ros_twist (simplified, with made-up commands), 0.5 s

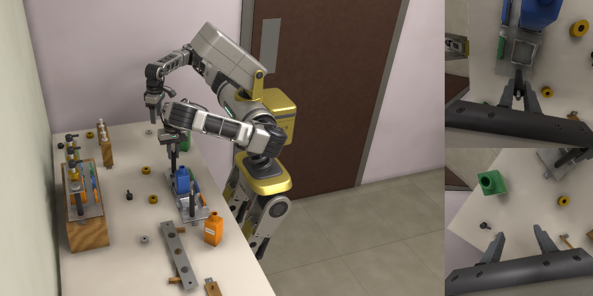R 317 -321 1022, 0 0 -100, 54 84 0, 60. L 294 -125 950, 0 0 -100, 100 -1 0, 19. Base. Camera 639 1317 1983, -30 -77 -56, -94 34 3

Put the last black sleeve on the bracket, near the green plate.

right_twist: {linear: {x: 0.000, y: 0.000, z: 0.000}, angular: {x: 0.00, y: 0.00, z: 0.00}}
right_gripper: {position: 0.060}
left_twist: {linear: {x: 0.000, y: 0.000, z: -0.005}, angular: {x: 0.00, y: 0.00, z: 0.00}}
left_gripper: {position: 0.032}
cmd_vel: {linear: {x: 0.000, y: 0.000}, angular: {z: 0.000}}
